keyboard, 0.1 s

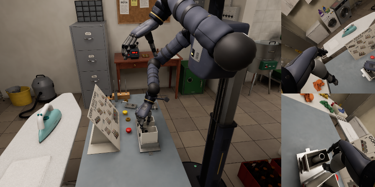R 13 663 866, 0 100 0, -63 0 -78, 25, tips 14 19 124, 16 73 126, 6 44 65, -10 42 58, -22 41 53. L -4 196 711, 0 100 0, 99 0 11, 96, tips 15 12 123, 21 -106 124, 4 -106 125, -13 -107 122, -28 -104 102. Base. Camera 807, -1 46 89, 100 2 0

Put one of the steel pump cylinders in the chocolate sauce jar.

R> a10 r8 w23 e1 x25 thumb 1 9 -2 index 2 -8 -3 middle 0 0 -4 ring 0 1 -2 little 0 0 -2
